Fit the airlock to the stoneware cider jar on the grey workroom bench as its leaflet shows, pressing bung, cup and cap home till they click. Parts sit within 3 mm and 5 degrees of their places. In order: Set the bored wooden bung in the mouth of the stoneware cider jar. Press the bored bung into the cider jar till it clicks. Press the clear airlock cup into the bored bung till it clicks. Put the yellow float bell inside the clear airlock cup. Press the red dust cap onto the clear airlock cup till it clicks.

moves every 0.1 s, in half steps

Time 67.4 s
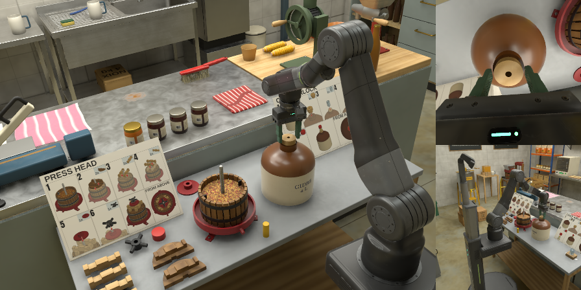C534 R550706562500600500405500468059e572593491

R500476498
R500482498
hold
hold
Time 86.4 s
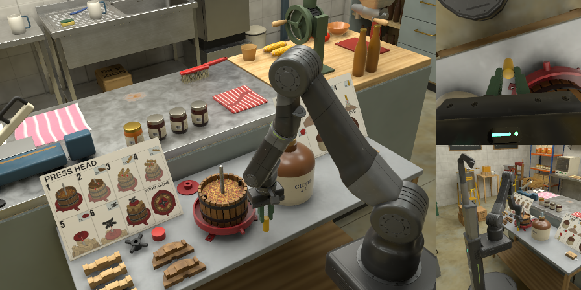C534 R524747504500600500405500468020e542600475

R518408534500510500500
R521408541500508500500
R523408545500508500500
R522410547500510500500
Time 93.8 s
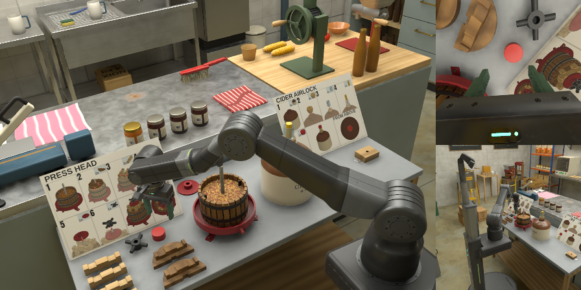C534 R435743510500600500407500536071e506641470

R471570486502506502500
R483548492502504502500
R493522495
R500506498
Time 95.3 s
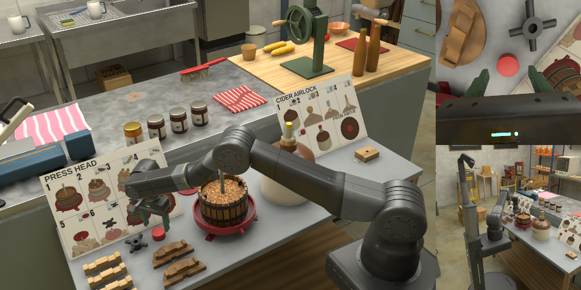C534 R431754509500600500408500540071e502651469

R502508500
R502528498
R504542499
R504542499
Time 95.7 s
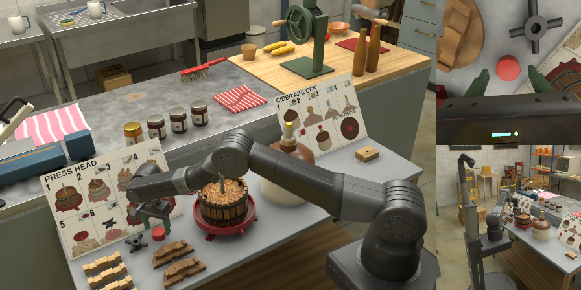C534 R431760509500600500408500540071e501655470

R502530500
hold
hold
R502496498500500500460
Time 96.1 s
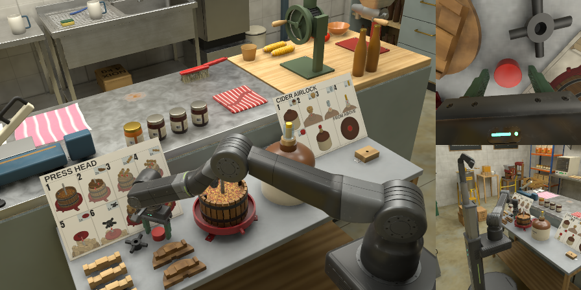C534 R431764509500600500408500540071e501657470

R504498499500500500460
R502498498500500500460
hold
R502498500500500500460
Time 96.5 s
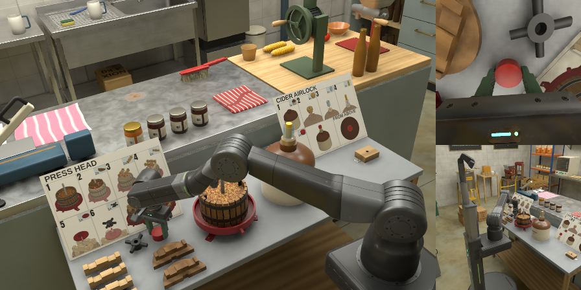C534 R431764509500600500408500540046e501658470

R502498500500500502490
R502498500500500502490
R502498498500500500490
hold
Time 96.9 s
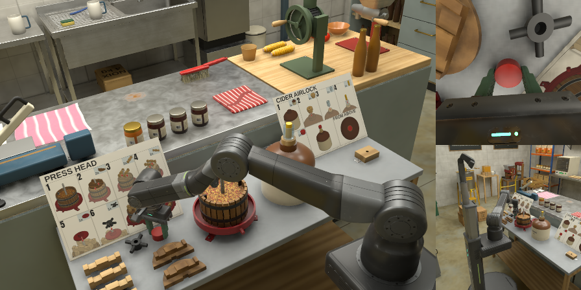C534 R431764509500600500408500540046e501657470

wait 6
R504500499
hold
hold
R502500498
hold
R502496498
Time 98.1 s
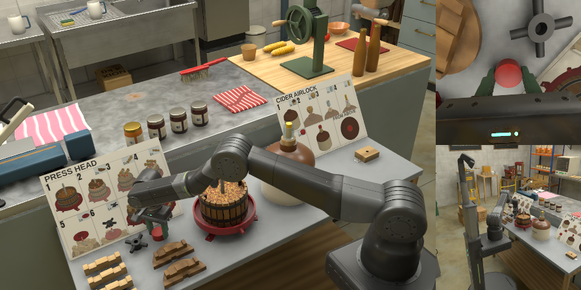C534 R431764509500600500408500540046e501657470

R502476498
R502450500
R508420501
R514404504
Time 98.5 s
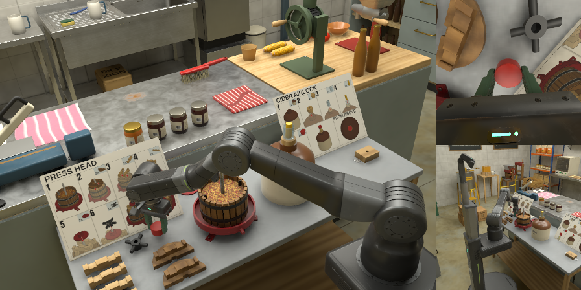C534 R431755509500600500408500540046e503650469

R523396509
R532398514
R542400517
R552406521
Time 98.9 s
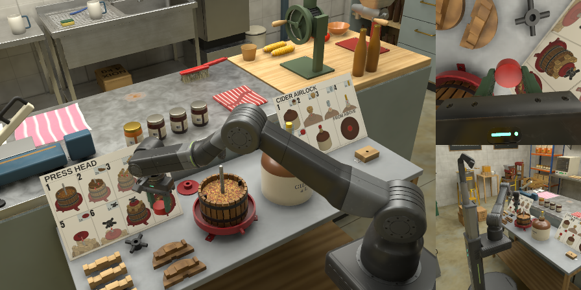C534 R436735511500600500408500540046e510633470

R559412526
R567418529
R573424529
R577430532
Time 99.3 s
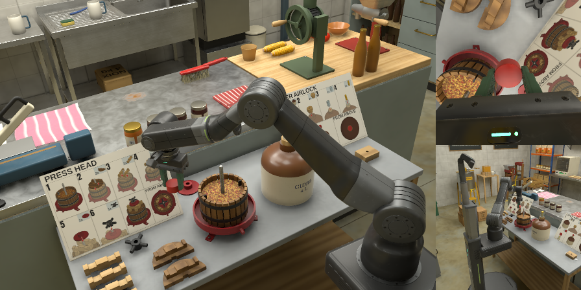C534 R449717517499600500408499540046e522617471

R580436534
R584440537
R586444537
R588448537
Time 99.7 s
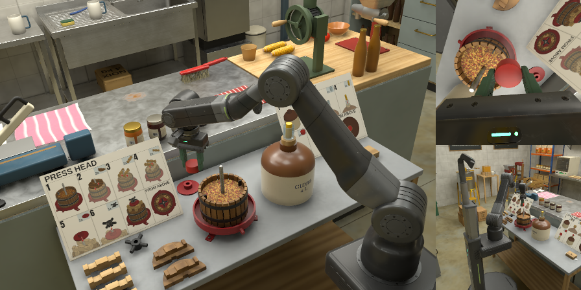C534 R466704525499600500408499540046e535605473

R590452538
R592456540
R594460540
R596464540
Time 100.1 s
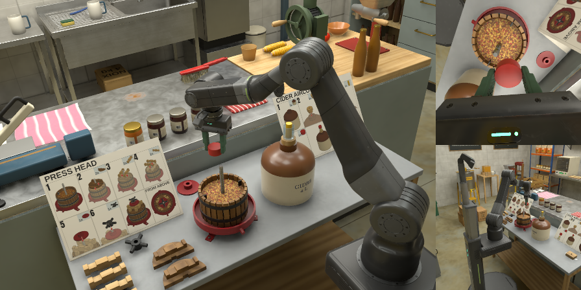C534 R488693534499600500408499540046e548596474

R596466540
R596470540
R596472540
R598474540
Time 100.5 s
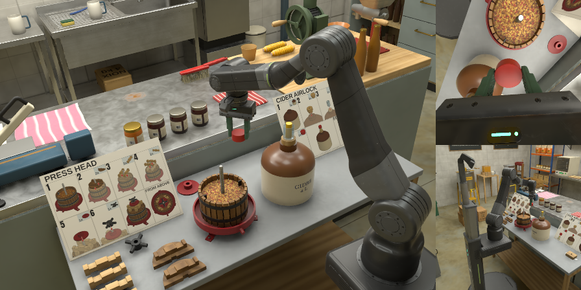C534 R508687543499600500408499539046e559590476

R597478542
R597480542
R600484541
R600486541
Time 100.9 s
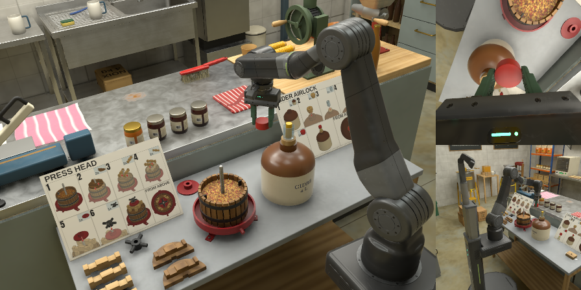C534 R529683553499600500408500539046e569587478

R597492542
R592498540
R571506529
R546510518
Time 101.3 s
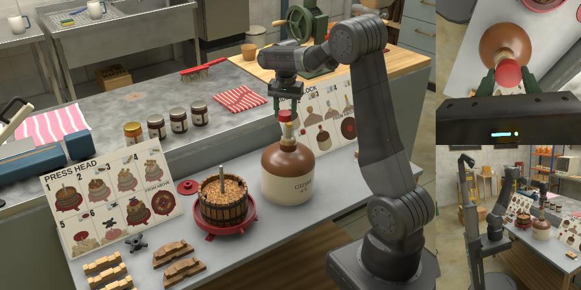C534 R548683561499600500408499540046e576587481

R523508507
R508502501
hold
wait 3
R498498498
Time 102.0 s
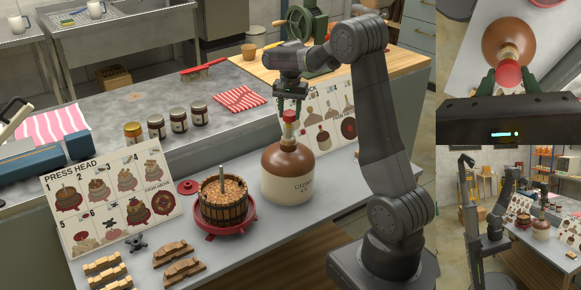C534 R551684562500600500408500540046e577587482

hold
hold
hold
R502514498
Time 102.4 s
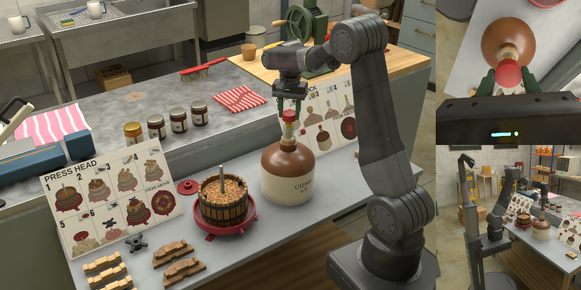C534 R550684562500600500408500540046e577587482

R502528498
R500532498
R500526496
R500522496
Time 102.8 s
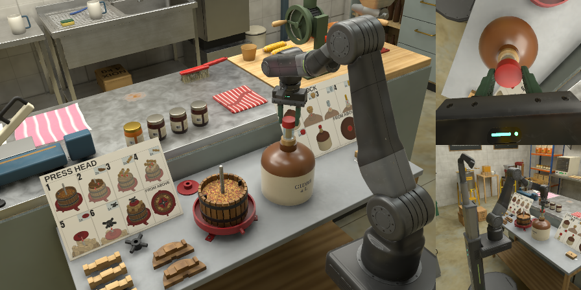C534 R550691562500600500408500540046e575588484

R500520498
R500518500
R502516498
R500516498
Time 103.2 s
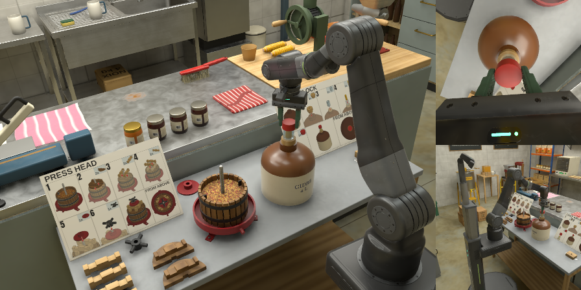C534 R550692562500600500408500540046e575589485

hold
hold
R500506498
R500498498
R502496498
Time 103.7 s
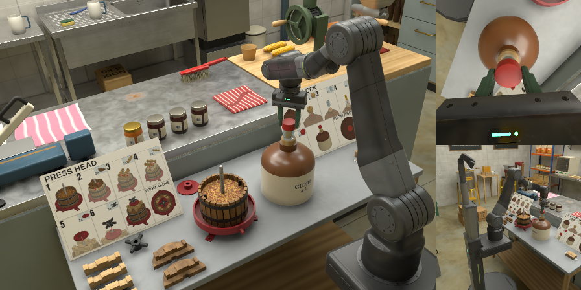C534 R550692562500600500408500540046e575589485

hold
hold
R500498498
R500502498500500500526
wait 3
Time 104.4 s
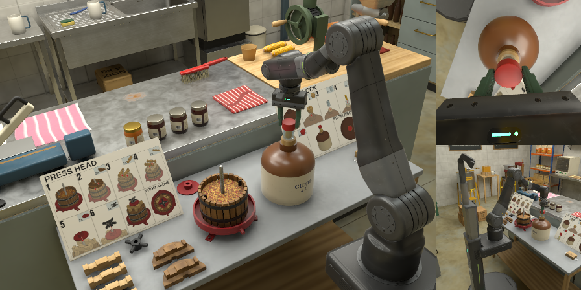C534 R550693562500600500408500540059e575589485

hold
hold
R502496496
R502480498
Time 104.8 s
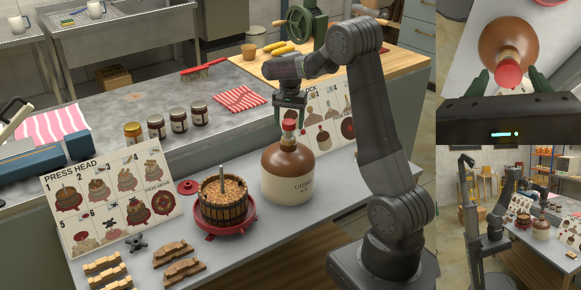C534 R550693562500600500408500540072e575589485

R500460498
R500440496
R503430490
R511432475
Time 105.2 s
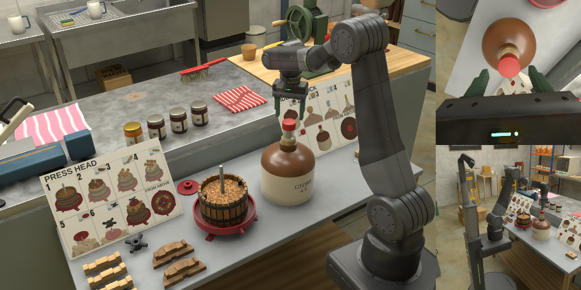C534 R551681561500600500408500540072e577586480

R517440460500500500518
R523452444
R524464438
R521478446
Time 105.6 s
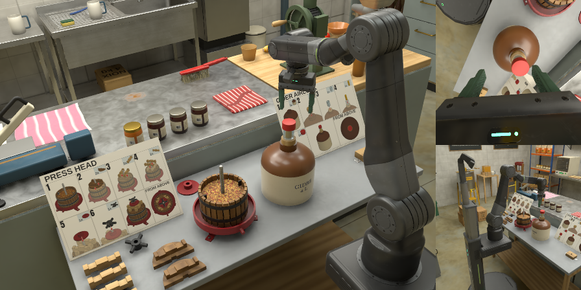C534 R554672553500600500408500540085e583581469

R517486462
R509494479
hold
hold
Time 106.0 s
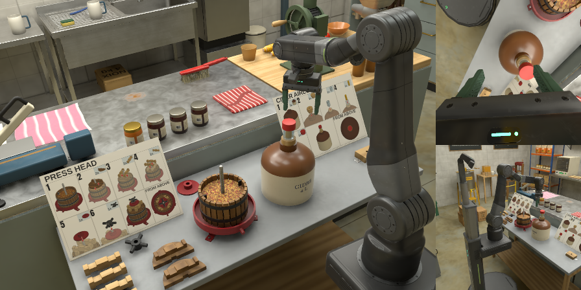C534 R557669546500600500408500540090e586579464

hold
hold
hold
hold
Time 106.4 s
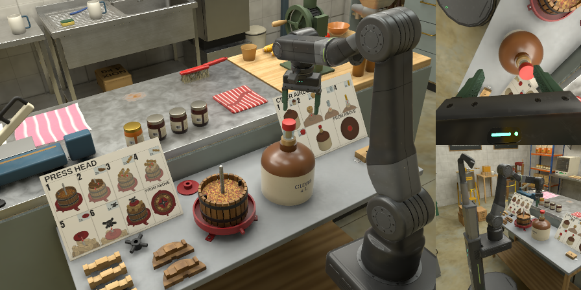C534 R557669546500600500408500540090e586579464

hold
hold
hold
hold
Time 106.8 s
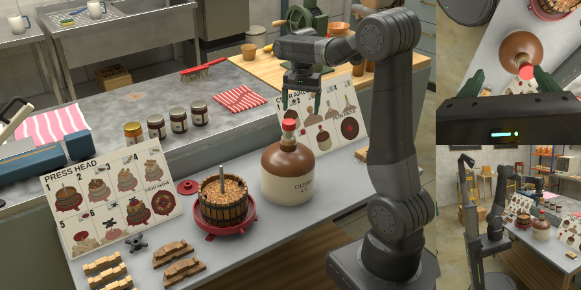C534 R557669546500600500408500540090e586579464

done
